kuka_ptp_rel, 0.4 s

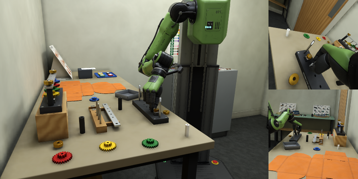R joints -11 28 124 -81 46, 416 -314 37, 4 -3 -100, 84 -53 5, 1, tips 15 36 124, 16 58 125, 7 45 63, -10 43 56. Torso joints 715. Base. Camera 1192 -374 312, -97 -3 -24, -3 100 0

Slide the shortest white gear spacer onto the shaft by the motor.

PTP_REL {A1 -0.03, A2 0.03, A3 0.05, A4 -0.01, A5 0.04}
GRIP(2.4)
SET_thumb({thumb_x -1.7, thumb_y -11.0, thumb_z 2.9})
SET_index({index_x -1.0, index_y 10.6, index_z 3.0})
